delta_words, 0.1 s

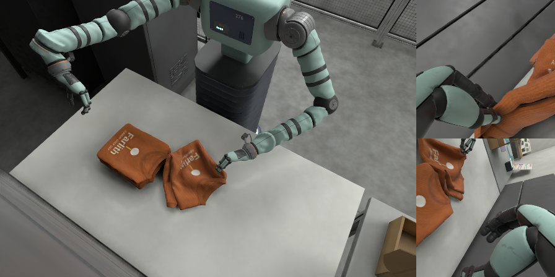R -410 732 578, -18 91 -37, 86 -3 -51, 46, tips 13 10 104, 18 69 105, 3 69 105. L 61 959 468, -61 71 -36, 60 71 37, 1, tips 13 -31 106, 18 -44 106, 2 -45 107. Base. Camera 1028, 2 85 53, 100 -2 0

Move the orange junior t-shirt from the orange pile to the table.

R right 0 close 1t500499500i500500500m500500500 L right 11 down 17 near 3 cw 1 close 1t506457473i496528483m503517490 B500500500
